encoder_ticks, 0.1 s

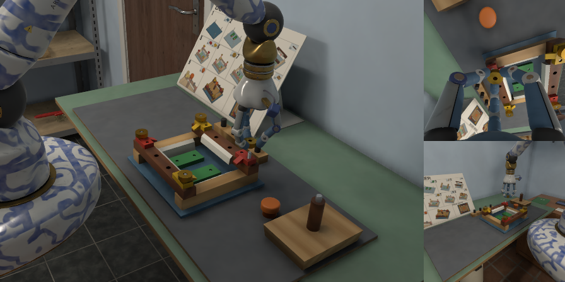R joints 17 31 3 98 -2 51 -146, 521 -119 135, -1 0 -100, -68 73 1, 22, tips 0 -17 146, 16 10 146, -18 11 147. Torso joints 580. Base. Camera 1 -744 609, 48 71 -51, 84 -54 3
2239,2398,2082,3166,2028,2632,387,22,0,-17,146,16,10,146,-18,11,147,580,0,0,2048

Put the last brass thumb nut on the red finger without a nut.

2263,2405,2128,3161,2001,2626,214,8,0,-1,138,-3,2,136,3,-3,135,580,0,0,2048
